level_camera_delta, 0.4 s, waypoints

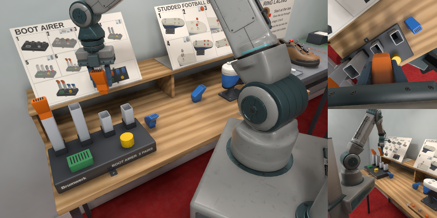R -227 333 670, 1 100 0, 100 -1 5, 39. Base. Camera 603, -3 56 83, 100 5 0

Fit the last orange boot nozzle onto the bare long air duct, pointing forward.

R421478461501455500489 B500500500
